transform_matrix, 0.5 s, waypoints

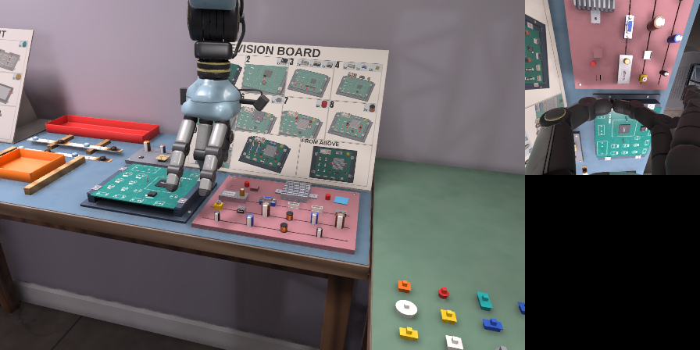R 660 -224 49, -8 1 -100, -99 10 8, 0, tips 0 -13 158, 30 118 162, 0 10 160, -30 118 162. Camera -27 -426 379, 89 14 -43, 16 -99 2
matrix: -0.100 -0.992 -0.075 0.660 -0.995 0.100 0.011 -0.224 -0.003 0.076 -0.997 0.049; gripper: 0.000; thumb: 0.000 -0.013 0.158; index: 0.030 0.118 0.162; middle: 0.000 0.010 0.160; ring: -0.030 0.118 0.162

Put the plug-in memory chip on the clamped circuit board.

matrix: -0.096 -0.995 -0.015 0.601 -0.995 0.096 0.007 -0.142 -0.005 0.016 -1.000 0.049; thumb: 0.000 -0.012 0.157; middle: 0.000 0.008 0.159
